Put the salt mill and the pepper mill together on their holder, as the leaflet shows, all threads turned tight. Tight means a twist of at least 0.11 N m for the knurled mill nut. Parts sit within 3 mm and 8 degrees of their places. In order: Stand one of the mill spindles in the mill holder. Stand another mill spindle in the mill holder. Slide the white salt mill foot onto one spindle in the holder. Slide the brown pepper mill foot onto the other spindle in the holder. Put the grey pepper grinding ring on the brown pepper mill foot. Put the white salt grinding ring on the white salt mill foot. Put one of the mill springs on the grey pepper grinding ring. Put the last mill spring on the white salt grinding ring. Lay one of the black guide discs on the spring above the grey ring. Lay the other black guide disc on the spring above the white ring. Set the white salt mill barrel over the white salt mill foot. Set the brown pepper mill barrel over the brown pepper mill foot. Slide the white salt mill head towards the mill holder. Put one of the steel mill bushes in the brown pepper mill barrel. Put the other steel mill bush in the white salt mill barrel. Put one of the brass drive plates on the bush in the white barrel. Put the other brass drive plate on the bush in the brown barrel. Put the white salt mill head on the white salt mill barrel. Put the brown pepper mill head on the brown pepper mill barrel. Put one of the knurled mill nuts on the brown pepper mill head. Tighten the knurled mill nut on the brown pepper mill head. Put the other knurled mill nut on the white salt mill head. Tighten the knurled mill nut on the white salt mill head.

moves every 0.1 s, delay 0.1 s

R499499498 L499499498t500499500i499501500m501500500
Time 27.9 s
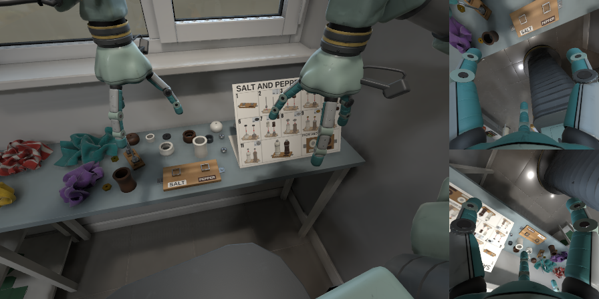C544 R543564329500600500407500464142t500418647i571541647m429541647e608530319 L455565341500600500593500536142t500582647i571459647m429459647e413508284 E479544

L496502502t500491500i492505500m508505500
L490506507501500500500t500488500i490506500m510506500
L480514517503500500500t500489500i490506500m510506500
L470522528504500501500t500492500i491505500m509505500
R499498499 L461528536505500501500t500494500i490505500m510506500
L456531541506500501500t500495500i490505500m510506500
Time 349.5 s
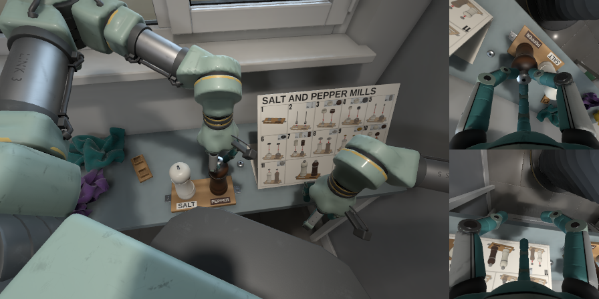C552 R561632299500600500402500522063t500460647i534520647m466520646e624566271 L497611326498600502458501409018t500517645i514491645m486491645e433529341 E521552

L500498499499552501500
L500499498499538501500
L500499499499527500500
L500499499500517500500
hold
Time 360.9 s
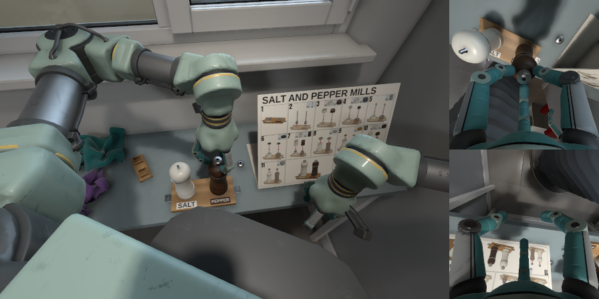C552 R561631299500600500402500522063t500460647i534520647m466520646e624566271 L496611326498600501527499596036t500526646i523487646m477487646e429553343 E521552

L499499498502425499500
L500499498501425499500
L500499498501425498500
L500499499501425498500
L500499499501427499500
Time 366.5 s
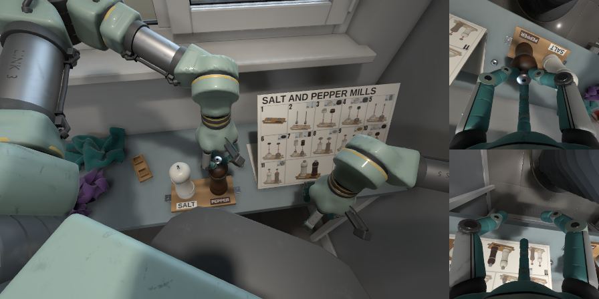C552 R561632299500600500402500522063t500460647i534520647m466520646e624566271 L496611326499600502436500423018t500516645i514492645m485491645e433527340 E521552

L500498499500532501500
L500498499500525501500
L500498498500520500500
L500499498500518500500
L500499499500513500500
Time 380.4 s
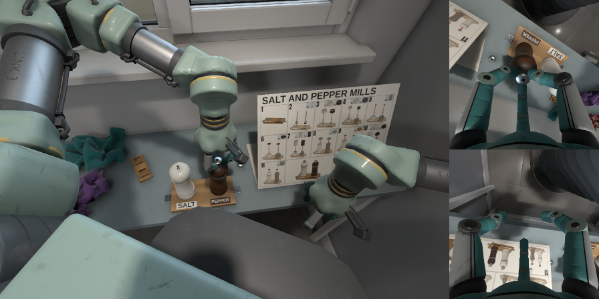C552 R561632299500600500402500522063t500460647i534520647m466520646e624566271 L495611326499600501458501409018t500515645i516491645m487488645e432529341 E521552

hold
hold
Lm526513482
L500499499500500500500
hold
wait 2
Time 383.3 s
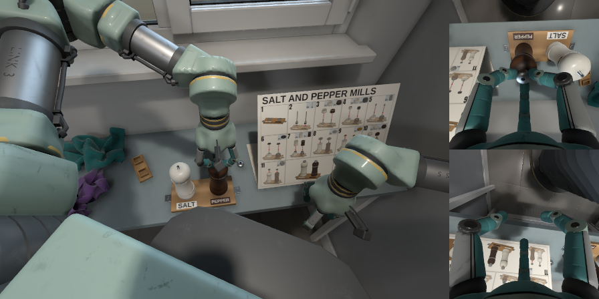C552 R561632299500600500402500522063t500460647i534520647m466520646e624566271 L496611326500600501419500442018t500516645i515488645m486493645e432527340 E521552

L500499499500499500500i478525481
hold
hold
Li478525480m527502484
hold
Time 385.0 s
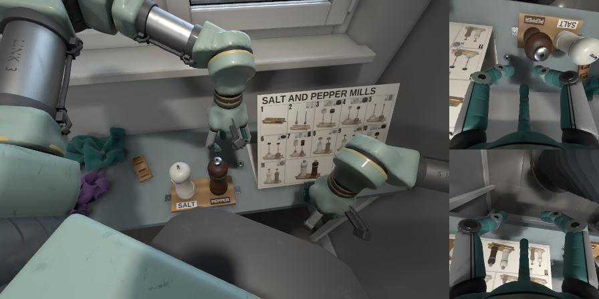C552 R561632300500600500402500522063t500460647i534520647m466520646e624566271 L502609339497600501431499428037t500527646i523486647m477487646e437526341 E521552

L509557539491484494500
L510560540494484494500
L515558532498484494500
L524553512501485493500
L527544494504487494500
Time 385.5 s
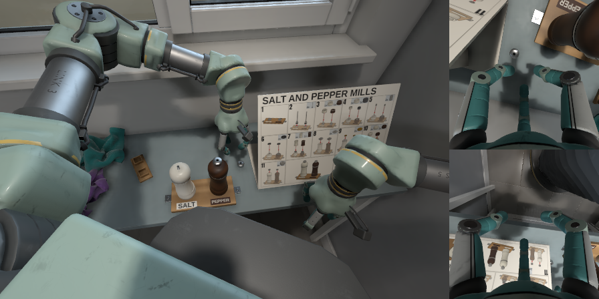C552 R561632299500600500402500522063t500460647i534520647m466520646e624566271 L509634353507599493450497414038t500527646i523486647m477487647e441545345 E521552

L523533485504491495500
L514522487
L506512492
L502505496500499499500
hold
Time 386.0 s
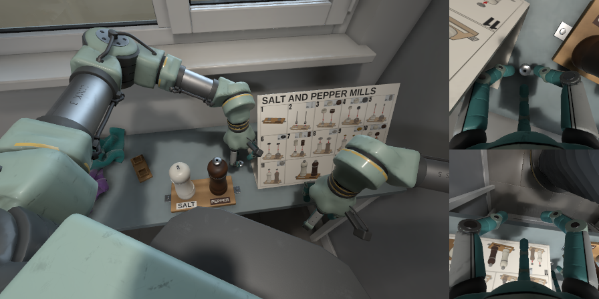C552 R561632299500600500402500522063t500460647i534520647m466520646e624566271 L514642349511599496455502411038t500527646i523486647m477487647e444553345 E521552

hold
hold
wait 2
L498507499t500499500i500501500m501500500
L498515500501500500500
L498521500
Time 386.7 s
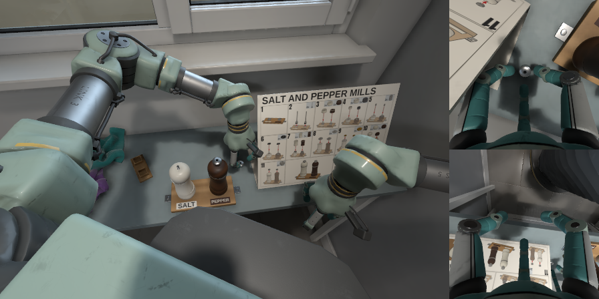C552 R561632299500600500402500522063t500460647i534520647m466520646e624566271 L514644349511599496455502410037t500526646i523487647m477487647e444554345 E521552

L499519500
L499513499
hold
hold
hold
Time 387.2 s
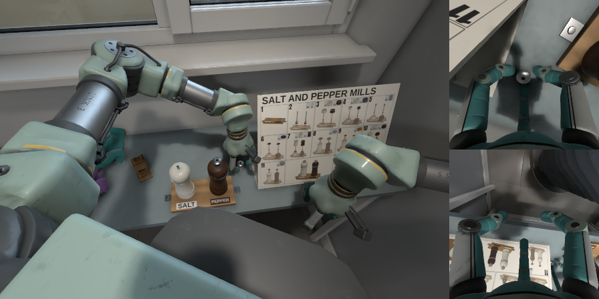C552 R561632299500600500402500522063t500460647i534520647m466520646e624566271 L514649350511599497455502411037t500526646i523487647m478487647e445558345 E521552

hold
Lt500496500i495503500m505503500
hold
Lt500496500i495503500
Lt500496501i495503500m505503500
Lt500496500i495503500m505503500
Lt500495500i495503500m505503500
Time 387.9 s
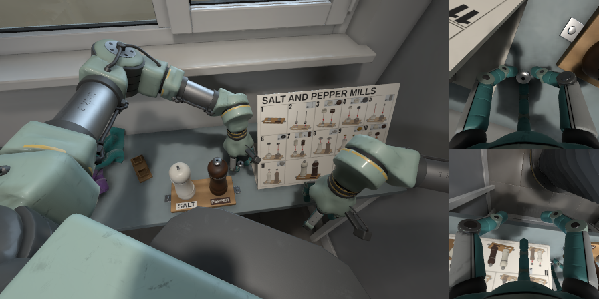C552 R561632299500600500402500522063t500460647i534520647m466520646e624566271 L514649349511599497455502411024t500521647i517490647m483490647e445558345 E521552

Lt500494499i499500499m501501499
Lt500496498i494503497m506503497
Lt500492496i488506494m511507494
Lt500490495i484510491m516510491
Li485509492
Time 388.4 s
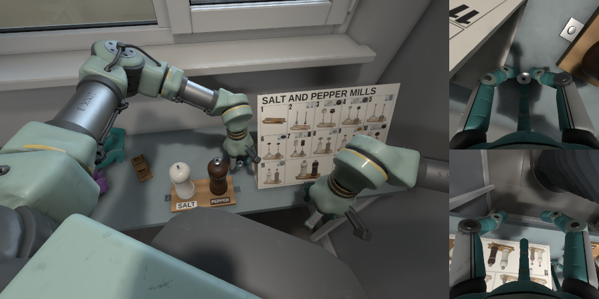C552 R561632299500600500402500522063t500460647i534520647m466520646e624566271 L514649350511599497455502410020t500518646i515491647m485491647e445558345 E521552

Lm515508492
Li486507492
hold
hold
L498489501500500499500
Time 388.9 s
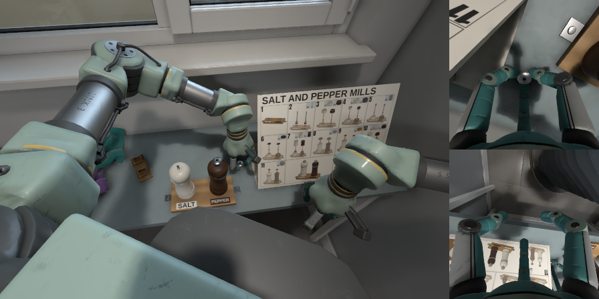C552 R561632299500600500402500522063t500460647i534520647m466520646e624566271 L514649349511599497455502410019t500518646i515492646m485491647e445558345 E521552

L494478502500500497500
L484461503501500495500
L474448503501499494500
L466439500500494496500
L462437496497489499500
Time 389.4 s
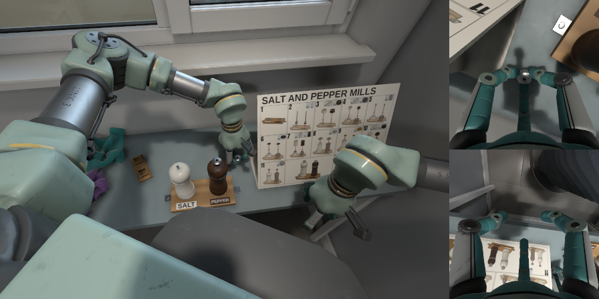C552 R561632299500600500402500522063t500460647i534520647m466520646e624566271 L509637351516599498456505410019t500518646i515492646m485491647e433549343 E521552

L460438489495484503500
L458442483494482505500
L455449474495483506500
L452457465497487505500
L449467456500493503500
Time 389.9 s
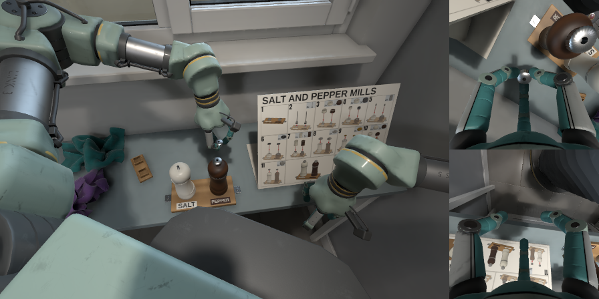C552 R561632299500600500402500522063t500460647i534520647m466520646e624566271 L492614345513599495476499403019t500518646i515492646m485491647e415536336 E521552

L449476450502499501500
L450478449503501500500
L454478453503501500500
L466482465e465497473
L479490478501499501500e479496483
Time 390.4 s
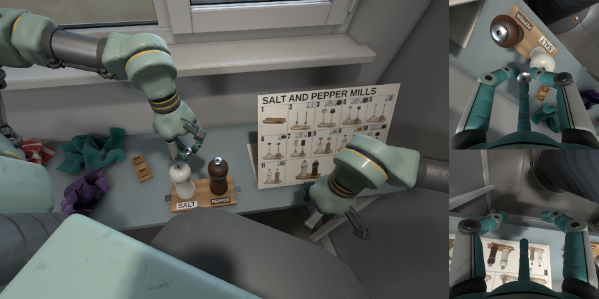C552 R561632299500600500402500522063t500460647i534520647m466520646e625566271 L473604327513599499479502402019t500518646i515492646m485491647e395534323 E521552

Le493498494
L497498496
L500499498499499501500
hold
hold
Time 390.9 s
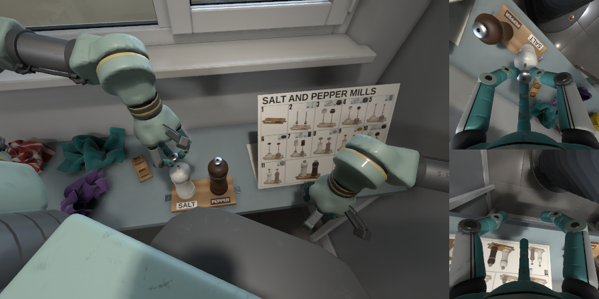C552 R561632300500600500402500522063t500460647i534520647m466520646e624566271 L469603323512599499480501402019t500518646i515492646m485491647e393534321 E521552

hold
L500498499
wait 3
Lt500489495i486507494
hold
hold
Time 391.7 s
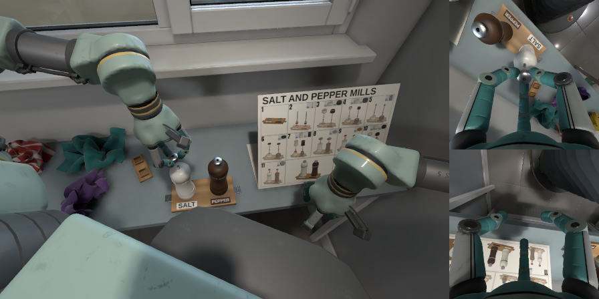C552 R561632299500600500402500522063t500460647i534520647m466520646e625566271 L469603323511599499481501402019t500518646i515492647m485491647e393534321 E521552

L503504498
L505510497
L506514497
L504515498
L502512498
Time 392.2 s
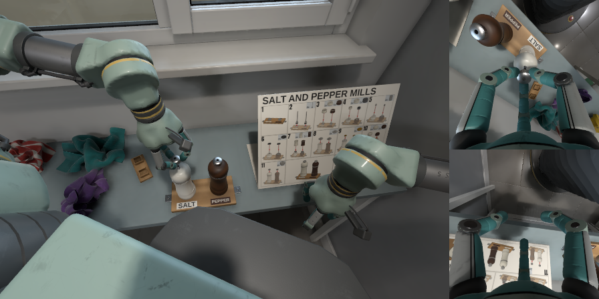C552 R561632300500600500402500522063t500460647i534520647m466520646e625566271 L470606323511599499481501402019t500518646i515492647m485491647e394535323 E521552

L501508498
L500504498
hold
hold
hold
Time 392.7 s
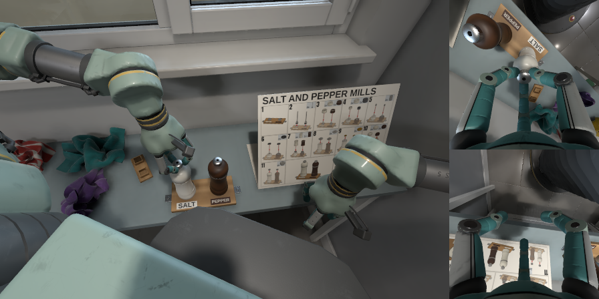C552 R561632299500600500402500522063t500460647i534520647m466520646e625566271 L470609323511599499481501402019t500518646i515492647m485491647e395537324 E521552

L501500499
L501501499
hold
hold
hold
hold
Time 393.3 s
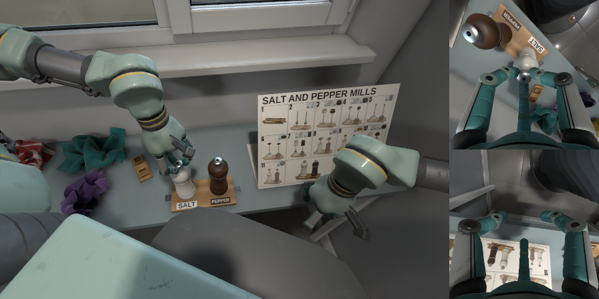C552 R561632299500600500402500522063t500460647i534520647m466520646e625566271 L470610323511599499481501402019t500518646i515492647m485491647e395537324 E521552

hold
hold
Li485507492
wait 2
Lt500495498i492504497m507504497
L500497498t500499500i500500501m501500500
L501497498501500503500t500502500i502499500m499499500
L501498498501500506500t500503500i502499500m498499500
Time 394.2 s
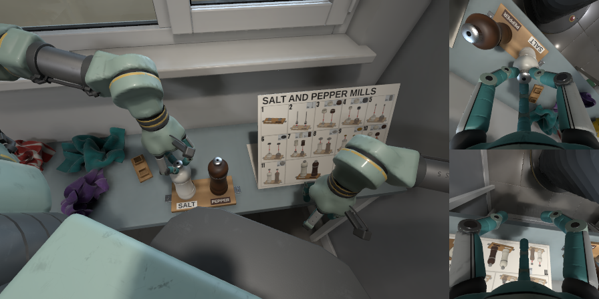C552 R561632299500600500402500522063t500460647i534520647m466520646e625566271 L470610323511599499481501402021t500519647i516491648m484490647e395537324 E521552

L502500498501500509500t500504499i503499499m497498499
L502501498501500509500t500508500i507496499m493496499
L502500498501500507500t500508500i508495499m492496499
Lm493497500
L500499499
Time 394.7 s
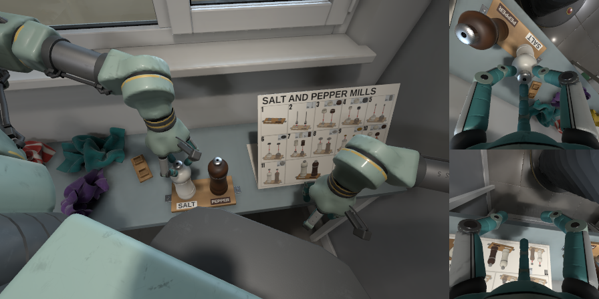C552 R561632299500600500402500522063t500460647i534520647m466520646e624566271 L470610322501600500480500402038t500528647i523487647m477487646e402534329 E521552

hold
hold
hold
L500499499500498500500
L499500498500495500500
